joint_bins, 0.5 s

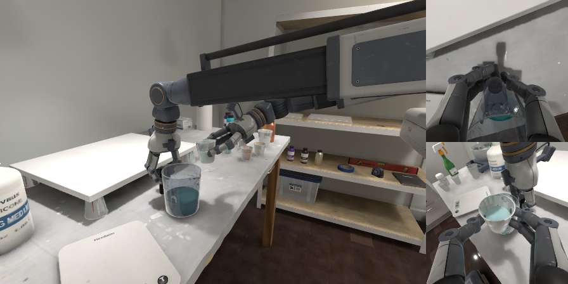R joints -6 73 29 67 -44 13, 612 42 165, 55 69 -47, 73 -67 -13, 38, tips 0 -27 146, 12 30 146, -12 27 146. L joints -7 82 249 3 -72 74, 747 76 71, 16 -6 -99, -38 -92 0, 8, tips 0 13 145, 12 -13 146, -12 -13 146. Torso joints 702. Camera 342 545 353, 44 -85 -28, -89 -46 1

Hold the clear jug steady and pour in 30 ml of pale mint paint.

118 137 151 107 102 204 48 128 128 128 128 128 128 128 128 128 128 128 128 128 128 128 0 128 128 128 128 128 128 128 128 128 128
